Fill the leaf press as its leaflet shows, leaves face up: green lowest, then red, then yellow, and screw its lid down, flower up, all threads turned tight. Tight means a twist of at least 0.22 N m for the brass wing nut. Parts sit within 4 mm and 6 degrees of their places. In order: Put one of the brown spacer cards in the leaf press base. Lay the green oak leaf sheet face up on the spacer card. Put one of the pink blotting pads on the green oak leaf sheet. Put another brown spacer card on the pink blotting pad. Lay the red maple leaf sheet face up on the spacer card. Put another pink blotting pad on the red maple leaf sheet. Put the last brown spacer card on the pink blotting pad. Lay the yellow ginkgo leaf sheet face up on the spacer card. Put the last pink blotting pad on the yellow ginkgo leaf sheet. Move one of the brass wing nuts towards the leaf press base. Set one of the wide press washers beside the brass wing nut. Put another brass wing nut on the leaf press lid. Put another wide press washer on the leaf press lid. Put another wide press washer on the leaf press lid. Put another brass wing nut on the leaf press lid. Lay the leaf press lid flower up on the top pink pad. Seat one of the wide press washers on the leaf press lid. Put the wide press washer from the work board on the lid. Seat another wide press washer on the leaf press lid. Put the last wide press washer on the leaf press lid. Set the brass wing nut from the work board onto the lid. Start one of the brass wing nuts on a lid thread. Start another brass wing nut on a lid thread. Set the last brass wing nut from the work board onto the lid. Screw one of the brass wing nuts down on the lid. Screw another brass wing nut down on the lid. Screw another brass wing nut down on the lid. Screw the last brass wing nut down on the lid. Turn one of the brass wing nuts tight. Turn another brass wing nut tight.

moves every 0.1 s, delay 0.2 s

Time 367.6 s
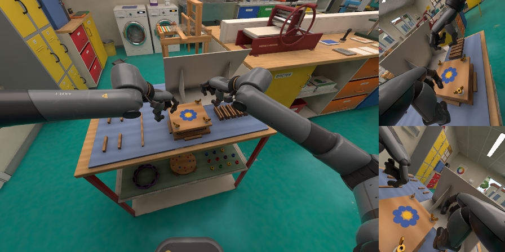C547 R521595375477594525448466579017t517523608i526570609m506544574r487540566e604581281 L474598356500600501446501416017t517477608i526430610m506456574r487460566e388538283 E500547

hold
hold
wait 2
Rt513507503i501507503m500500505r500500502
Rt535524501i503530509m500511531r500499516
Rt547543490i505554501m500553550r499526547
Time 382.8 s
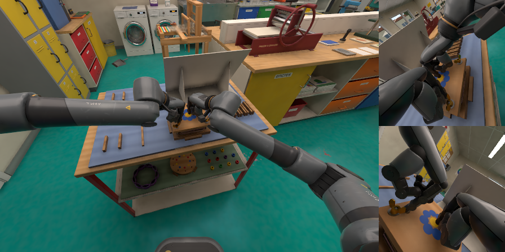C547 R501611372475593527449464578000t523544581i523547624m506544575r487540567e592594284 L484608358500600500447500415000t524456581i523453624m506456575r487460567e395544293 E500547

L498502482
L489502487e489493488
L483502496e488493487
L482502504
L485503509i500505498
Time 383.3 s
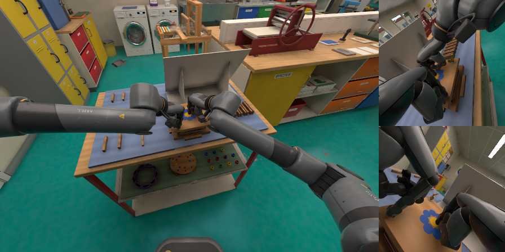C547 R501611372475593527449464578000t523544581i523547624m506544575r487540567e592594284 L483608351500600501447500415000t524456581i524449625m506456575r487460567e392543290 E500547

L487503513i500506498
R500516502i499492497 L492503512i500504498
L495502510i500503499
hold
R502516501 L500502506
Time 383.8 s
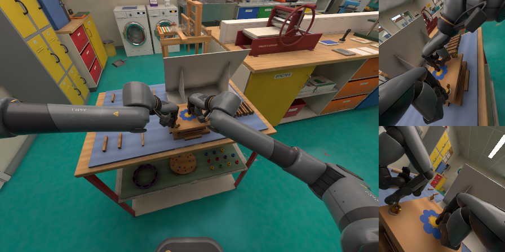C547 R501611373475593527449464578000t523543581i523547624m506544575r487540567e592595284 L478609353500600500447500415000t524456581i523457622m506456575r487460567e389542287 E500547

Li500497501
L500501504
hold
L500497502i500498501
L499490498i500497501
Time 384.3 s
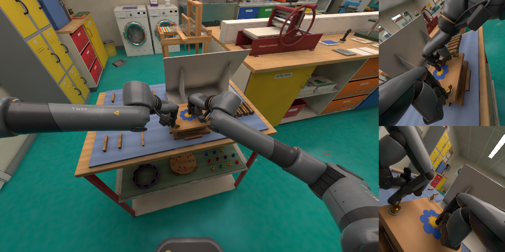C547 R501611373475593527449464578000t523543581i523547624m506544575r487540567e592595284 L478609354500600500447500415000t523457581i523455623m506456575r487460567e390542288 E500547

L497485506
L494486521i500499500
Ri500494497 L492491537
L490497548
Ri500495498 L488499554e517499517
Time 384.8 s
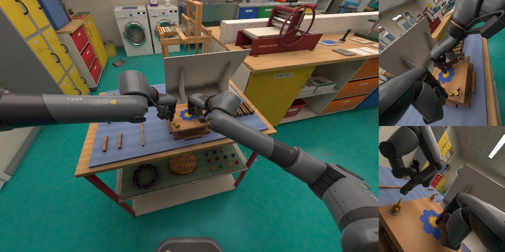C547 R501611373475593527449464578000t523543581i523547624m506544575r487540567e592595284 L476603359500600500447500415000t523457581i523453624m506456575r487460567e390540287 E500547

Ri500494497 L487500554
L489500549
Ri500495497 L491501541
L494501528
L497502515500500501500
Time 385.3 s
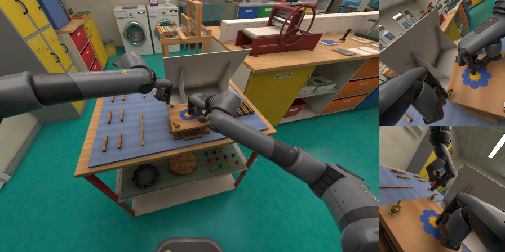C547 R501611372475593527449464578000t523543581i523546623m506544575r487540567e592595284 L470601384500600500447500415000t523457581i523453624m506456575r487460567e399540296 E500547

L499502506
hold
Ri500496498
hold
Ri500497498
Ri500497498
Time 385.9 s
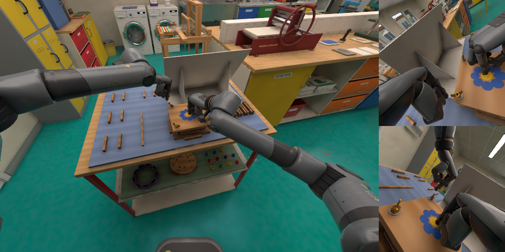C547 R501611372475593527449464578000t523543581i523546623m506544575r487540567e592594284 L469601390500600500447500415000t523457581i523453624m506456575r487460567e402542299 E500547

Ri500498499
L500503502
Ri500499499
Ri500500499
Ri500500499
Ri500501500
Ri500501500 L501502500
Ri500502500 L503505490
Ri500502500 L504510483
Ri500503500 L504515487
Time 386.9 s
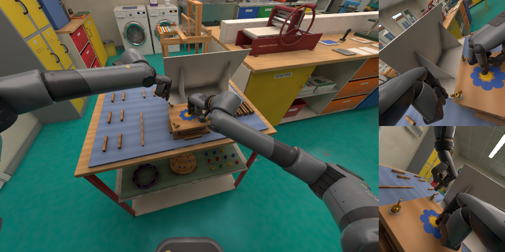C547 R501611372475593527449464578000t523543581i523547624m506544575r487540567e592594284 L469601389500600500447500415000t523457581i523453624m506456575r487460567e402542299 E500547

Ri500503500 L501516497
Ri500503500 L497511509e503503503
Ri500504500 L495505518e507499505
L502502521
Ri500504501 L512502518
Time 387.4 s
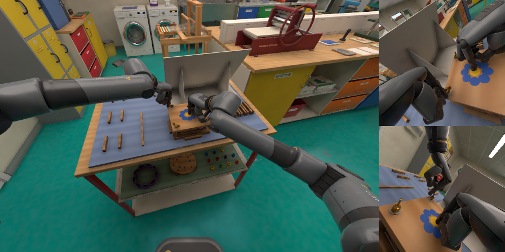C547 R501611372475593527449464578000t523543581i524548624m506544575r487540567e592595284 L470607385499600500447500415000t523457581i523453624m506456575r487460567e400544297 E500547

Ri500504501 L519502510
L521502500
Ri500505501 L517502490i500497501
L510502484500500499500
Ri501506501 L499502482i500497501
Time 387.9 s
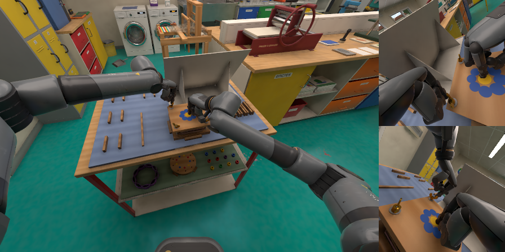C547 R501611372475593527449464578000t523543581i524548624m506544575r487540567e592595284 L475607390499600500447499415000t523457581i523454623m506456575r487460567e406544302 E500547

L490502484i500499500
L483502492
L479503503
Ri500506501 L481503513i500502499e498497498
L487503520i500502499
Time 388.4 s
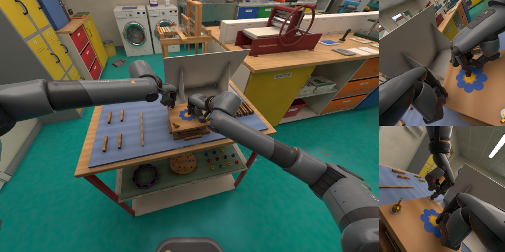C547 R501611372475593527449464578000t523543581i524549624m506544575r487540567e592595284 L474607382500600500447500415000t524456581i524450625m506456575r487460567e400544298 E500547

L497502525
L508502523
L517502514
L521502504i500498501
L519501494i500497501
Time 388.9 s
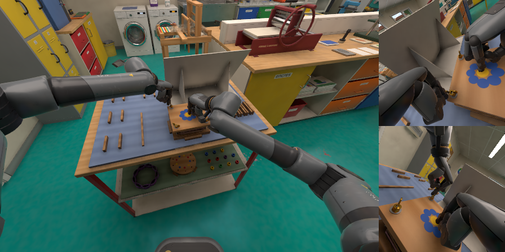C547 R502611372475593527449464578000t523543581i524549624m506544575r487540567e593595284 L471608390500600500447500415000t523457581i523455623m506456575r487460567e404544300 E500547

L513501486
Ri501507501 L503502482
L493503483
L483503491e486493489
L479503500e489494491
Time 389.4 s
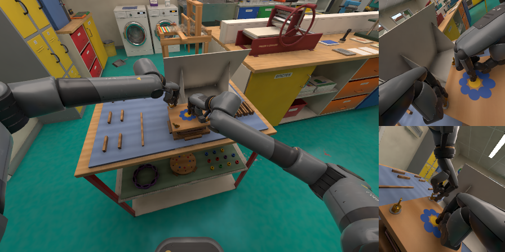C547 R501611372475593527449464578000t523543581i524549624m506544575r487540567e592595284 L478607385500600500447500415000t523457581i524452624m506456575r487460567e404544300 E500547

L481502510
L485502519
L494502524
L505502524i500499500
L515502517i500498500
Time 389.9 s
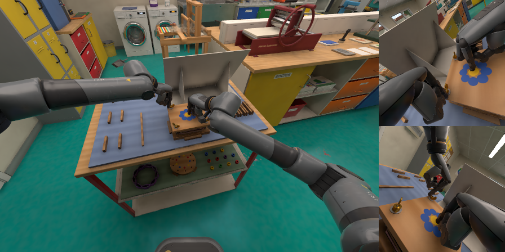C547 R501611372475593527449464578000t523544581i524550625m506544575r487540567e592595284 L470608385500600500447500415000t523457581i523454624m506456575r487460567e400543298 E500547

L521502508
L520502497i500497501
L515502488
L506502483i500497501
L496502482i500498500
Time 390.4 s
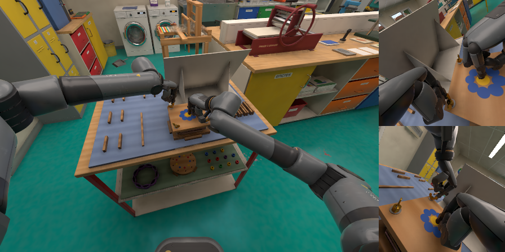C547 R502611372475593527449464578000t523544581i524549624m506544575r487540567e592595284 L476608390500600500447500415000t523457581i523453624m506456575r487460567e406545302 E500547

Ri501507501 L485502488e485495489
L480502497e488493490
L480502508i500502499e494497495
L484502517i500502499
L491502523
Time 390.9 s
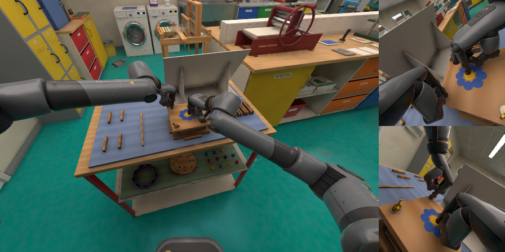C547 R501611372475593527449464578000t523544581i524550625m506544575r487540567e592595284 L473608382500600500447500415000t524456581i524450625m506456575r487460567e400542298 E500547

L501502524i500497500
L513503519
L520502512i500496501
Ri501506501 L521502500i500495501
L517501490i500496501
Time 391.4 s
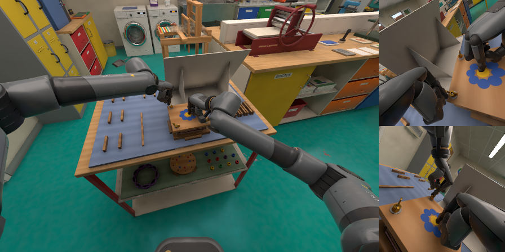C547 R502611372475593527449464578000t523544581i524550625m506544575r487540567e593595284 L471608390500600500447500415000t523457581i523454623m506456575r487460567e404544301 E500547

L508502484i500495501
L499502482i500495501
L488503486e485494489
L481502493
L479502505
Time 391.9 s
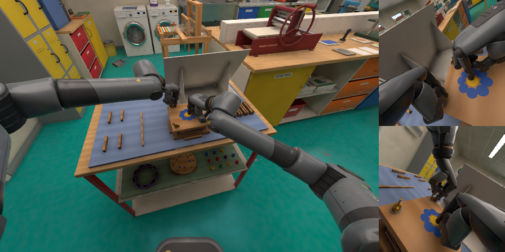C547 R501611372475593527449464578000t523544581i524550625m506544575r487540567e592595284 L477608384500600500447500415000t524457581i524450625m506456575r487460567e403544300 E500547

L482503514i500499500
L489503522i500498500
L497502526
L509502522
Ri500505501 L517502515
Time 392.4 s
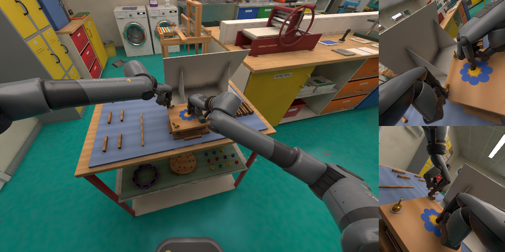C547 R502611372475593527449464578000t523544581i524551625m506544575r487540567e592595284 L470608386500600500447500415000t524457581i523453624m506456575r487460567e400543298 E500547

L519502502
L516501494i500495501
L510501495i500495501
hold
Li500496501
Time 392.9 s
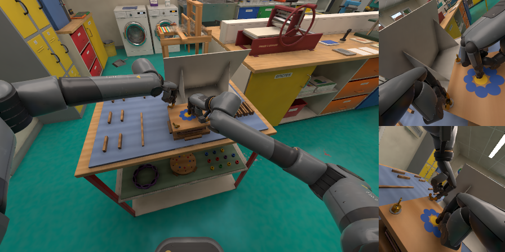C547 R502611372475593527449464578000t523544581i524550625m506544575r487540567e592595284 L476609389500600500447500415000t524457581i524451624m506456575r487460567e406544302 E500547

hold
L501502500
L501502492
L499502485e490495493
L492502486i500498500e487492490
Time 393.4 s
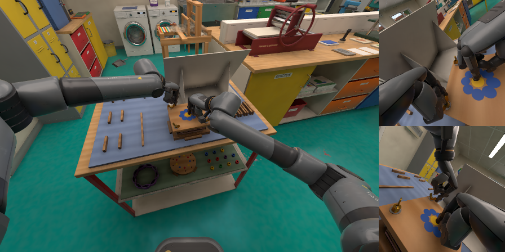C547 R502611372475593527449464578000t523544581i524550625m506544575r487540567e592595284 L477609388500600500447500415000t524456581i524450625m506456575r487460567e406544302 E500547

L484502492e487495490
L481503502
L482503511
L486503515i500500499
R500515503i500503500 L486503518
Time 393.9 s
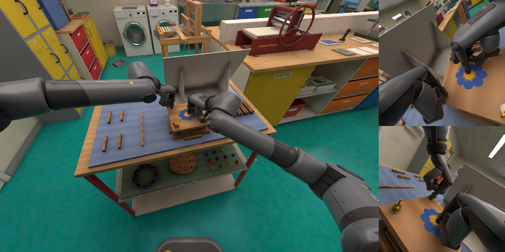C547 R501611372475593527449464578000t523544581i524551625m506544575r487540567e592595284 L473608382501600500447501415000t524456581i524449625m506456575r487460567e400542298 E500547

Ri500502500 L493504515
Ri500503500 L499503511i500495501
Ri500504500 L502502507
Li501494501
Ri500503500
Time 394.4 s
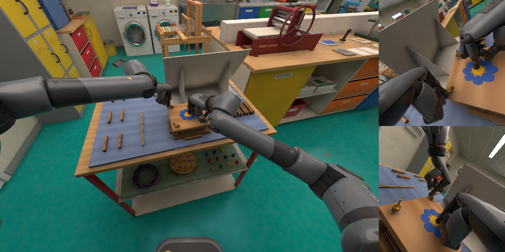C547 R502611372475593527449464578000t523544581i524550625m506544575r487540567e592595284 L470609387500600500447500415000t523457581i523453624m506456575r487460567e402543299 E500547

Li501493502
L501502504
R501510502
R500500501 Li501493502
R500489502e502489507 L499498503
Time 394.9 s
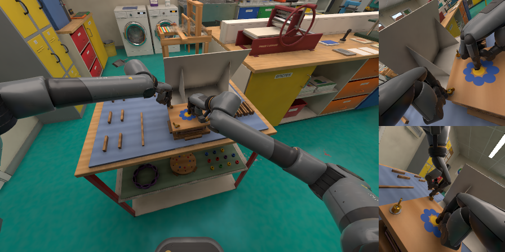C547 R502611372475593527449464578000t523544581i524550625m506544575r487540567e592595284 L470609387500600500447500415000t523457581i524452624m506456575r487460567e402543299 E500547

R501478503 L497490501i501492502
R506476510497500497500i500499500 L503485495502500499500
R513484523492500493500i500498499 L516487486506500495500i500498500
R519491535489500490500 L527494481510500491500i500501500
R522496540488500488500i500499500 L534502479511500489500i500502499
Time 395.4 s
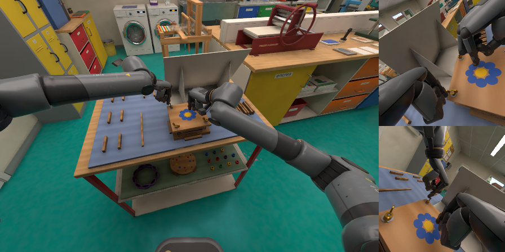C547 R503604373478595523448468579000t523544581i524549624m506544575r487540567e593589287 L470605386501600501447501415000t524456581i524449625m506456575r487460567e400541296 E500547

R522497538489500489500i500498500 L537506477512500488500i500502499
R519497532490500490500 L535508477512500488500
R514498522493500493500i500499500 L527510481510500490500
R507498512497500496500 L515513490505500494500
L506515497
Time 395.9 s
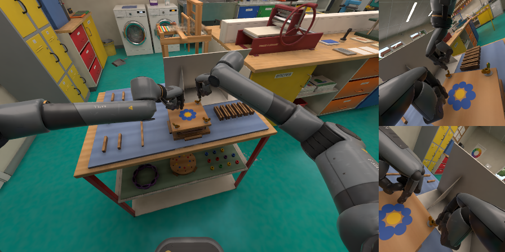C547 R515602392497600503445496583000t523544581i523547624m506544575r487540567e584573301 L488606375518596521450528418000t524456581i524453624m506456575r487460567e395553292 E500547

R501500501 L502514500
L501513500
L500514499500500500500i500497501e501506500
L500517499
Li500497501
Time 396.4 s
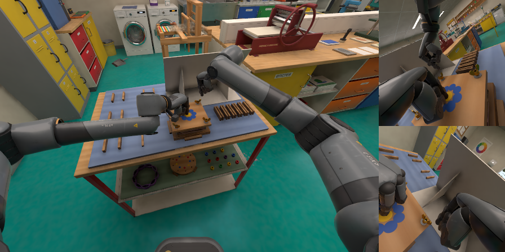C547 R517601395500600500444500583000t523544581i523547624m506544575r487540567e581570304 L492611373523594526451534420000t524456581i523453623m506456575r487460567e395562292 E500547

L500517501i500502500
R501502503 Li500497501
Li500499501
L500517501i500501500
Li500499500
R501503504 Li500502499
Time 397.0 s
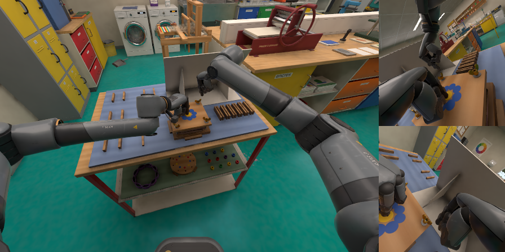C547 R517601395500600500444500583000t523544581i523547624m506544575r487540567e581570304 L492611374524593527451536421000t524456581i524452624m506456575r487460567e395562292 E500547

R502503505 Li500503499
Li500504499
hold
R500502502 Li500502499
hold
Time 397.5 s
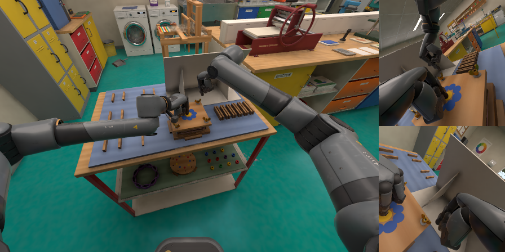C547 R517601396500600500444500583000t523544581i523547624m506544575r487540567e581570304 L492611374524593527451536421000t524456581i523453624m506456575r487460567e395562292 E500547

R499504499
R495505492 Li500500499
R492507486
R492509485
R494512489
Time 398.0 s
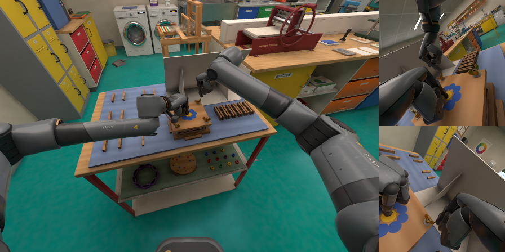C547 R515602393500600501444500583000t523544581i523547624m506544575r487540567e581571304 L492611374524593527451536420000t523457581i523453623m506456575r487460567e395562292 E500547

R497514495499499500500
R495513500
R487507503
R483503507 Li500499500
R487502515
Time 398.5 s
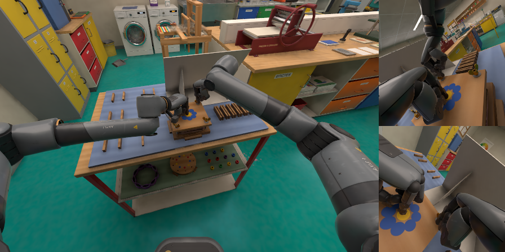C547 R512607388500600500444500583000t523544581i523547624m506544575r487540567e583575302 L492611374524593527451536420000t523457581i523453624m506456575r487460567e395562292 E500547

R494502520
R504502522i500502501
R514503517
R521502509i500502501
R522502500i500501501
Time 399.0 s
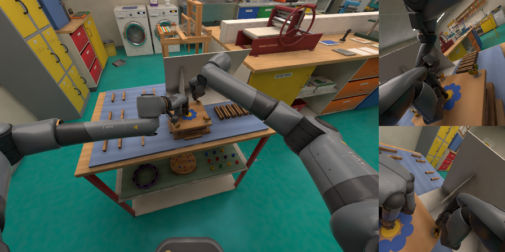C547 R509607396500600500444500583000t523544581i523546623m506544575r487540567e575573306 L492611374524593527451536420000t523457581i523453624m506456575r487460567e395563293 E500547

R518502491e521501491
R510503484 Li500499501
R499503482i500494498
R489503485i499492497 Li500499500
R479503491 Li500501500
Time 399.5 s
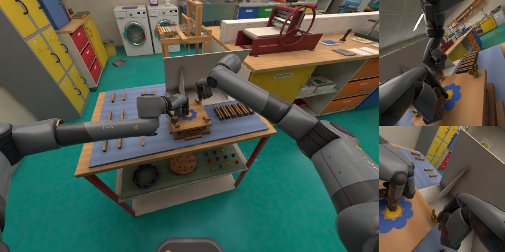C547 R516607391500600501444500583000t523544581i524553625m506544575r487540567e583574302 L492611374524593527451536421000t523457581i524453624m506456575r487460567e395563292 E500547

R477503501i500497499 Li500502499
R480503512i500500501 Li500501500
R489503520 Li500502499
R500503522i500503501
R511502519i500502501 Li500502499
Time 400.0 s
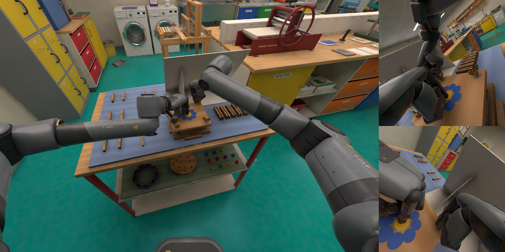C547 R508608391500600500444500583000t523543581i523544622m506544575r487540567e579574304 L492611374524593527451536421000t524456581i524452624m506456575r487460567e395563293 E500547

R519502512i500502501
R521502503i500502501 Li500504499
R519503493
R513502486
R503503482i500497499 Li500502499
